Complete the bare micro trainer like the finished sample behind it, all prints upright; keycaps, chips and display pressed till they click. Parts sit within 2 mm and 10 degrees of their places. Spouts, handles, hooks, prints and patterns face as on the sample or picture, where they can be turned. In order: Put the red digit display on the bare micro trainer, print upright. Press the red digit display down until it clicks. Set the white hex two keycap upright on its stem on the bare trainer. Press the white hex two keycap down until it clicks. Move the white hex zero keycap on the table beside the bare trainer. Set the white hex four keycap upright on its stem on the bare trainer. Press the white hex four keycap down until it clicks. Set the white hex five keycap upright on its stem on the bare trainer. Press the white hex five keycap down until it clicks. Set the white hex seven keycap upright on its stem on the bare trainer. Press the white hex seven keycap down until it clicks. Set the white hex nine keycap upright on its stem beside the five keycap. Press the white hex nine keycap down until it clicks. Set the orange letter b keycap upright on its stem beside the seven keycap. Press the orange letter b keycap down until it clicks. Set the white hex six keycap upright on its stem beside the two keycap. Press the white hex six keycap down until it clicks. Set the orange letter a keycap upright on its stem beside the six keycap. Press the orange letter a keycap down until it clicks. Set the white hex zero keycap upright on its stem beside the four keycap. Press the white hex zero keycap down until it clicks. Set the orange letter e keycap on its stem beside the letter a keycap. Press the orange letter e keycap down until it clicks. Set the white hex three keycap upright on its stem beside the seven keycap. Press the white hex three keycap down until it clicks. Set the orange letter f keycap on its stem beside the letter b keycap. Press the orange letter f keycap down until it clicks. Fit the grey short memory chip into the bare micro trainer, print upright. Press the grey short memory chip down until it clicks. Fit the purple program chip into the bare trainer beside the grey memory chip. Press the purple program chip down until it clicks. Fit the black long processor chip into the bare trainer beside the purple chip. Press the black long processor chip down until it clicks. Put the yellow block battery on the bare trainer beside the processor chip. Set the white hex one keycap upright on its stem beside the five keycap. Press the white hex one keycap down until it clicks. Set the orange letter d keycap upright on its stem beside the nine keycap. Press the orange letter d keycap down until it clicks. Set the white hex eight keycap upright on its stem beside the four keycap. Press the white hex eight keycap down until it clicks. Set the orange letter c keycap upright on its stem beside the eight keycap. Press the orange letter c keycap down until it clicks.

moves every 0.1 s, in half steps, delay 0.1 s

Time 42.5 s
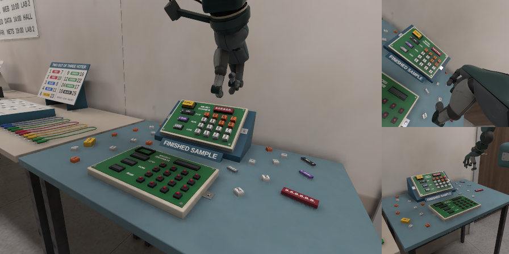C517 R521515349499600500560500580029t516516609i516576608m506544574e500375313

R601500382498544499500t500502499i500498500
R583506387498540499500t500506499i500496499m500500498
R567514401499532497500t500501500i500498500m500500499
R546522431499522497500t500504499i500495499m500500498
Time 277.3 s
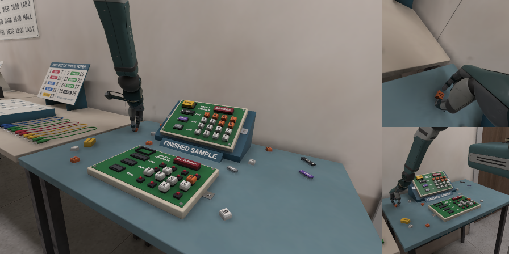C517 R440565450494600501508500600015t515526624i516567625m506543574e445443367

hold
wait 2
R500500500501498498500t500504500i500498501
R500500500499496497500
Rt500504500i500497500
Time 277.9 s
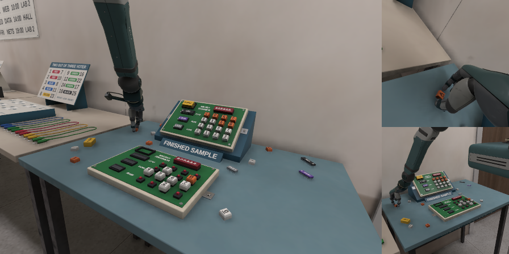C517 R440566450494600501508500600014t515526624i516567625m506543574e445443367

Rt500504500i500495500
Ri500495500
R501500498502502501500t500503500i500495500
R501500498502508505500t500504500i500494500
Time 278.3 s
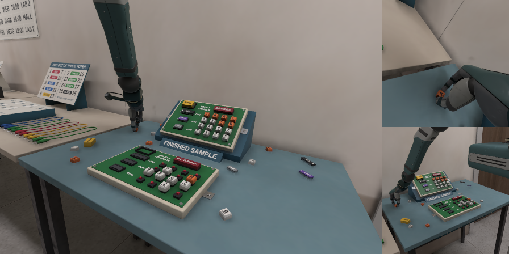C517 R440566450495600500507500600007t515531624i516562626m506543574e445443367

R503500499501518512500t500500499i500498500m500500499
R505502498502532523500i500499499
R506504496508544535500
R508504493516558545500t500501500m500500499
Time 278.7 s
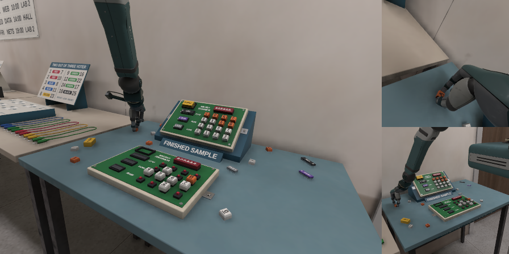C517 R440566450487599503519500598006t515531624i516560626m506543574e445443367

R509504491523562553500
R507504490529556551500m500500499
R504506491530544543500
R503504493525530532500
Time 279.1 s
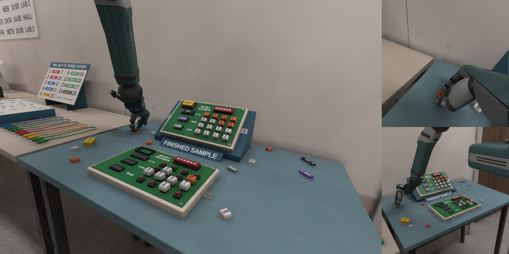C517 R441566449460588527556500583007t515530624i516561625m506544573e447444367

R503504495516518521500
R501502498508508511500
hold
hold
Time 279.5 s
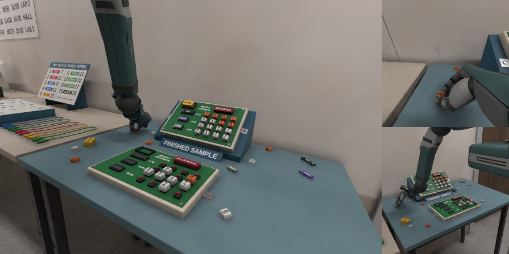C517 R441567449452576544568500573007t515531624i516561625m506544573e447448367

hold
R502498501495494493500
R501498503487488485500t500501500i500501500
R497496505480476473500t500498500i500502500
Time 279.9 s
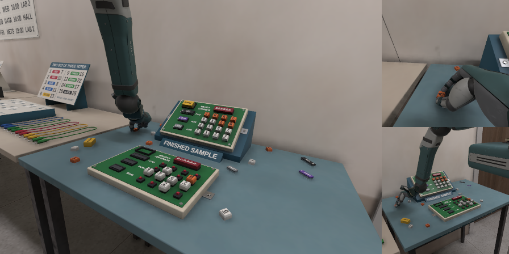C517 R441567449453577543567500574007t515531624i516561625m506544573e447448367

R494494508474462461500t500495500i500505500
R493492510470444448500t499492500i499508500
R491494509472428438500t499494500m500500501
R489494508479416432500t500497500
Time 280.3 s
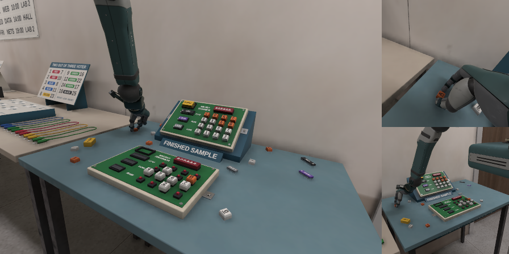C517 R440566449464590523551499586011t516528624i516564625m506544573e446443367

R487496505489408430500i500502500
R485498499501406429500
R485500495512406428500
R489502490525412430500
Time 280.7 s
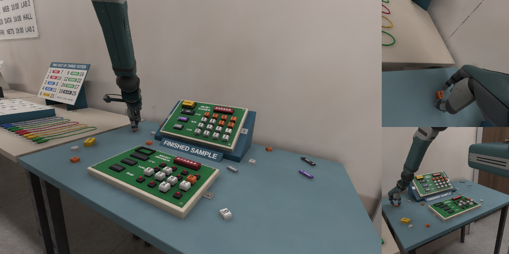C517 R440566449511599503485499599018t515523624i515570625m506544574e443443367

R490506489535422432500
R493508488539440441500
R494508488539456452500
R497506492532472466500
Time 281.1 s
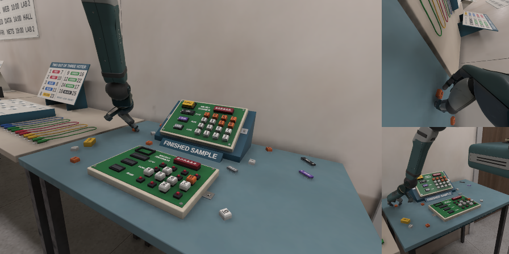C517 R439566449544581538435500576018t515523624i515570625m506544574e440443367

R498506495522482477500
R499502497512492488500
hold
hold
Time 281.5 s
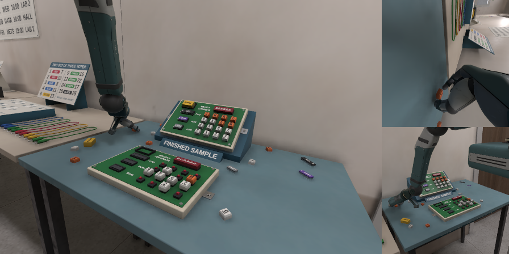C517 R438566449550565557424500565018t515523624i515570625m506544574e438448367

hold
Rt500505500i500495500
R498500499500500500500
Rt500505500
Rt500504500i500495500
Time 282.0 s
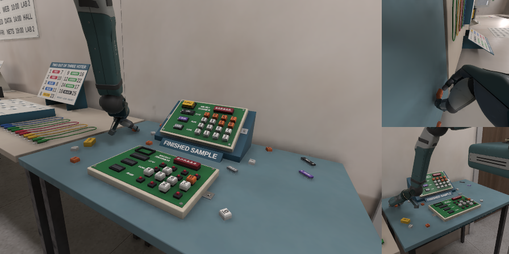C517 R438566448550565558424500565015t515525624i515568625m506544574e438448367

Rt500504500i500495500
Rt500504500i500495500
Rt500504500i501495500
Rt499500500i500499500
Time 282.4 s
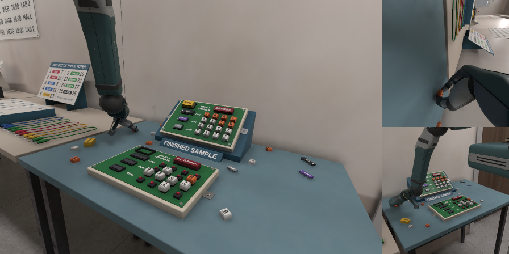C517 R438566448550564558424500565007t515531624i515561626m506544574e438448367

R501498503495504506500i500499499
R503498504484512515500t500500499m500500499
R504496506473524529500t501502500i500498500
R505494509462536542500
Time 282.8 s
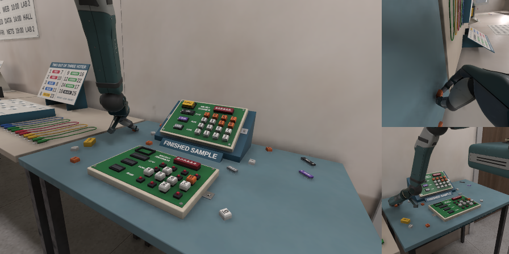C517 R438566449549567555425500566007t515531625i516560625m506544574e439447367

R506494512458554555500t501502500
R506496510462566561500
R507496508471570557500
R508498506481562549500
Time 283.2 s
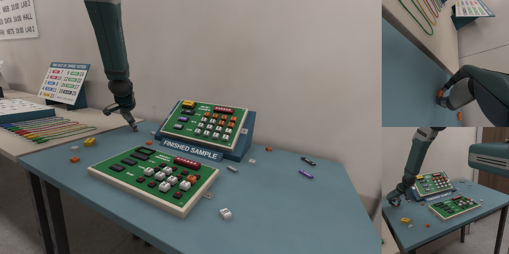C517 R439566449535591522449499586006t515531625i515560626m506544573e441443367

R505500503490548535500
R504502500496532522500
R503502499499516511500
R502502501
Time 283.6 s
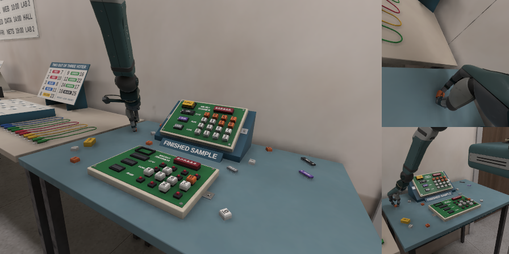C517 R439566449508600501488500599006t515531625i515560626m506544573e443443367

R500502500500500500500
hold
hold
Rt500501500i500499500
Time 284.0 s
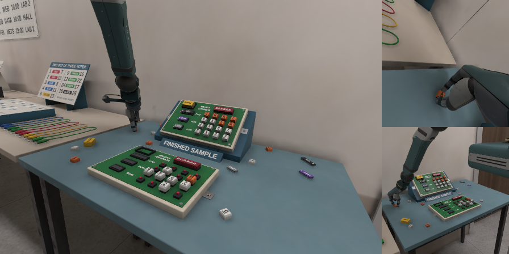C517 R439566449506600501490500600006t515531625i515560626m506544573e443443367

Rt500499500i500501500
Rt500496500i500503500
Rt500494500i499505500
hold
Rt500498500i499505500
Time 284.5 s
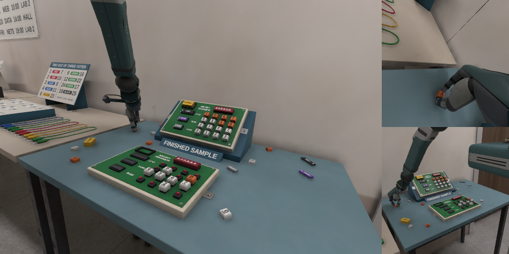C517 R439566449506600501490500600010t515528625i515562626m506544573e443443367

hold
Rt500501500i499504500
Rt500502500i500503500
hold
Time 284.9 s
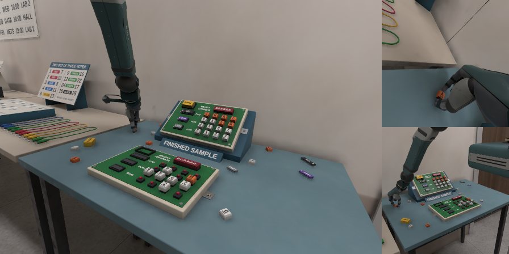C517 R439566449506600501490500600015t515525625i515566626m506544573e443443367

R500496500501492494500i500501500
R500494500501484489500i500499500
R500494500503488490500i500499500
Rm500500501
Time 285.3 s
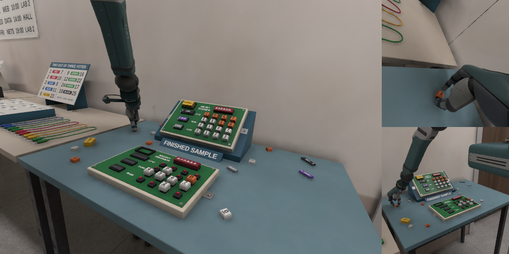C517 R439566449511599502484500599014t515527625i515567626m506544573e443442367

Ri500499500
R500500500498500499500
Rt500501500
hold
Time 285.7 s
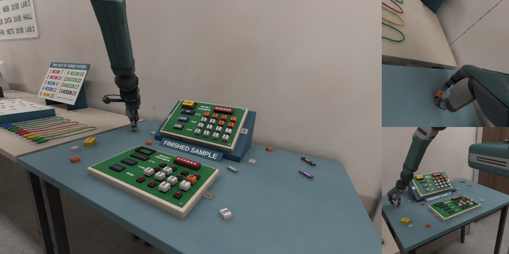C517 R439565449512599502483500598013t515527625i515566626m506544574e443442367

R501500498t500506500i500494500
hold
R501500498501498498500t500506500i501493500
Rt500506500i501493500
Rt500502499i500497499
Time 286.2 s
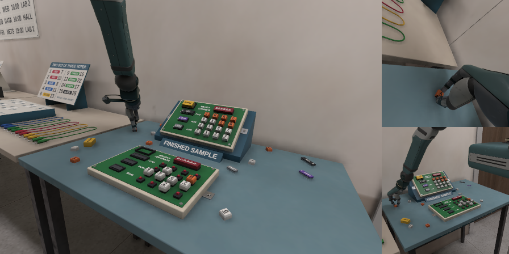C517 R439565449512599502482500598005t515532625i515561626m506544574e443442367

hold
Rm500500499
hold
hold
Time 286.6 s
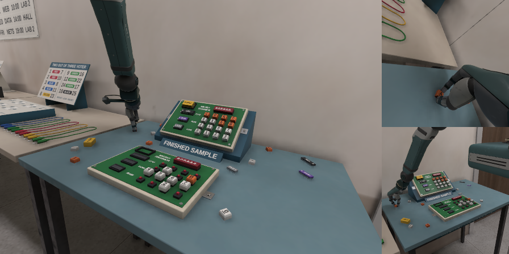C517 R439565449513599502482500598005t515532624i516560626m506544574e443442367

hold
R500498500
R500496500
R501490498
R504470491
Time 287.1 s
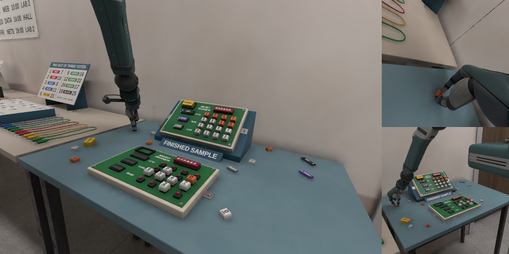C517 R439565449513599502482500598005t515532624i516560626m506544573e443442367

R512448479500502500500
R528438451500506500500
R544442421500508500500
R557464394499512502500
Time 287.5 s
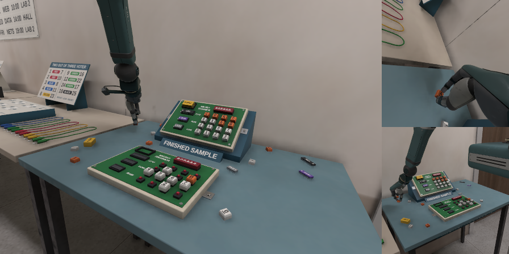C517 R442557444513599502483500599005t515532624i516560626m506544573e444430367

R565486378499514502500
R571500370497516501500
R573500371497518501500
R574500369499520502500
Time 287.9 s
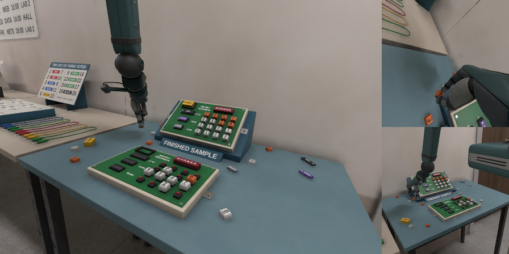C517 R456552418512599501494500600005t515532624i516560626m506544573e451416364

R574502369500522500500
R574502369500524500500
R573502371497526501500
R576502370497528501500
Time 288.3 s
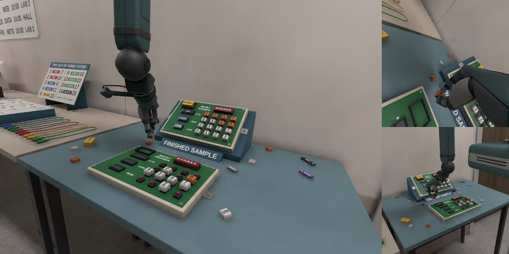C517 R470552391511599500510499599005t515532624i516560626m506544573e463411361

R576502370498532499500
R576500370500534500500
R572500373500536500500
R567502383500536500500
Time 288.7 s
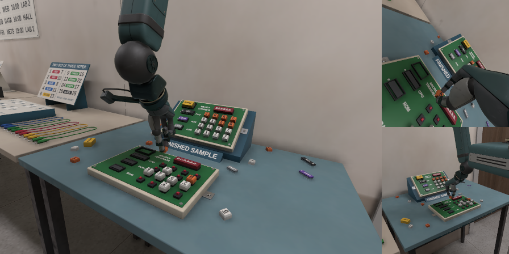C517 R484552365510599497532499595005t515532624i516560626m506544573e479412355

R556506402498532499500
R539516437498522499500
R521524466498512499500
R511520487
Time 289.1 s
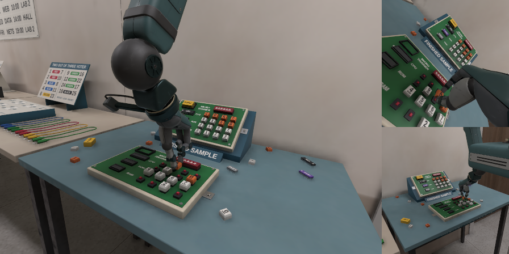C517 R493554349509599495550500587005t515532624i516560626m506544573e494417348

hold
hold
hold
hold
R500502500
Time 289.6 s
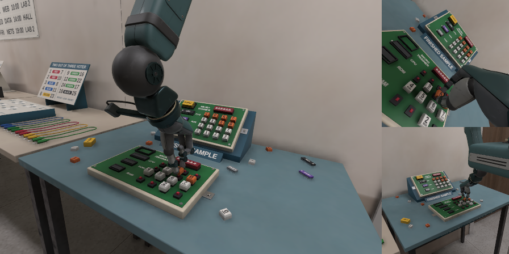C517 R494556348510599495551500586005t515532624i516560626m506544573e496420347

R501506498
R501512498
R500514500
R500510500
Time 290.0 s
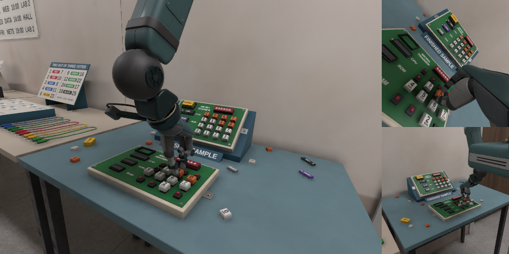C517 R494557347510599494551500586005t515532624i516560626m506544573e497421347

hold
hold
Ri500498500
Rt501500500i500499500
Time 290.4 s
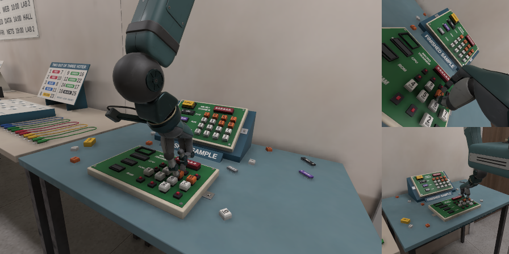C517 R494558348510599494551500586004t515533624i515560626m506544573e497422347

Rt500499500i500501500
Rt500496500i500503499
Rt500494500i500505499
Rt500486500i500512499m500500501
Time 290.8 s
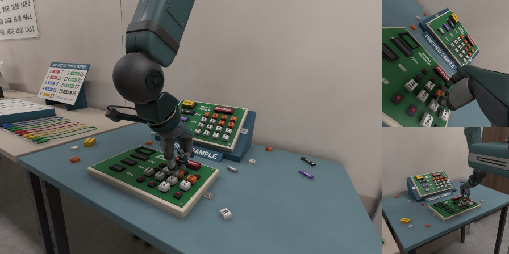C517 R494558347510599494551500586005t515533624i515562625m506544573e497422347

Rt500484501i500509500
Rt500482501
Rt500482501
Rt500481501
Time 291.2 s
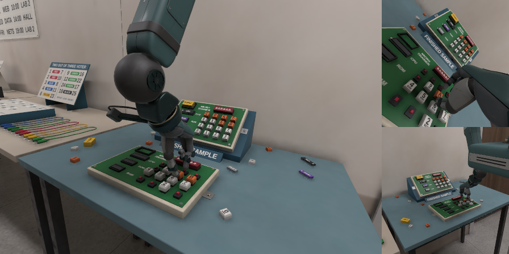C517 R494558348510599495551500586014t515529622i516572625m506544574e497422347

Rt500481502
R495502496t500480502
R495500496t500480502
R495496496t500479502
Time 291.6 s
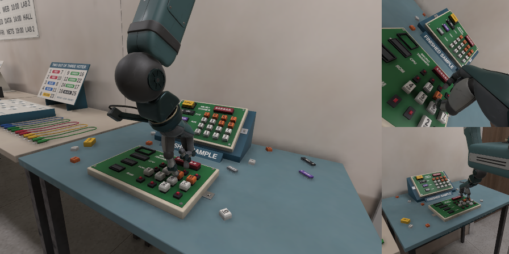C517 R495558348510599495551499586017t515526622i516572625m506544574e497422347

R495490496500504504500t500479502
R491486487504522515500t500479502
R488484483509540527500t500502501
R484490477510552534500t500513500
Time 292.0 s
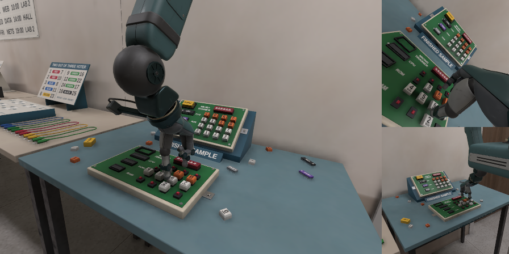C517 R493556347505600495556501583037t515506625i516572625m506544574e497419346

R483496476510554534500t500515499
R487504485507536523500t500510499
R496510494
R500518500
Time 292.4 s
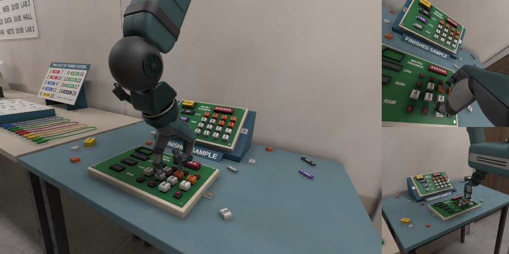C517 R489555344484599504579511561024t515519624i516572625m506544574e498417345

R500522500t500501500
R500524500
R498528499i499502501
R495526497496500503500
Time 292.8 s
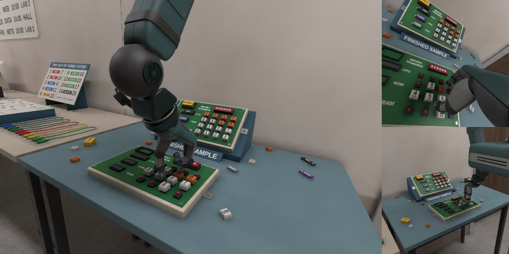C517 R490557344485599506579509560020t515521624i516568624m506544574e499420345

Ri499506503
hold
Ri499508503
Ri498509503
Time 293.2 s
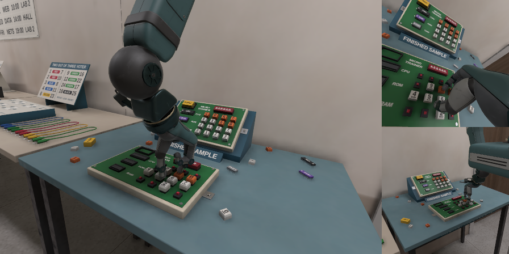C517 R491557344485599506579508560019t515521624i516567624m506544574e499421345

R493526497i498510503
R493524497t500505500i499504502
R493510497t500502500i499504501
R493494497t500502500i499503501m500500499
R495484497i499501500
R502476496
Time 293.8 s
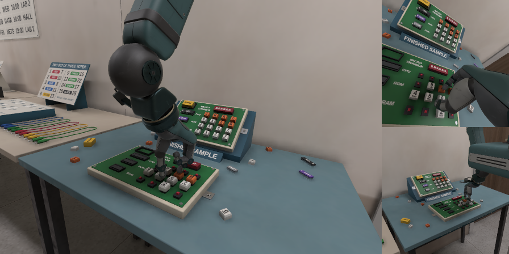C517 R490556344484599505579510560018t516524624i516570625m506544574e499420345

R517480488499504497500t500501500i500499500m500500499
R536492475498506495500t500502500i500498500m500500501
R558498461498510490500t500501500i500500501m500500501
R577500450497514488500i500499500m500499500
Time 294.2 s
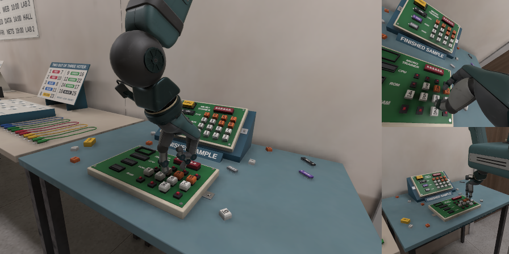C517 R493553341485599504581510558017t516525624i515569625m506544573e501416341

R588500440496516485500t500501500m500500501
R593504436494514484500
R580516445493512486500
R560528458495510491500
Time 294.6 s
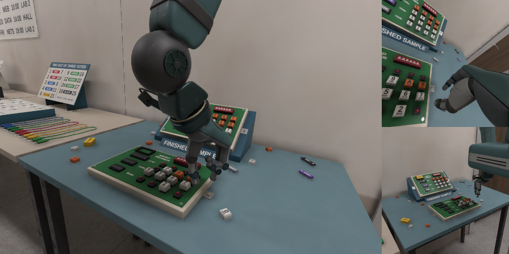C517 R508553332494600503586504551015t516525624i515568625m506543574e513416327

R534532476497508496500
R515528487
R504516495
hold
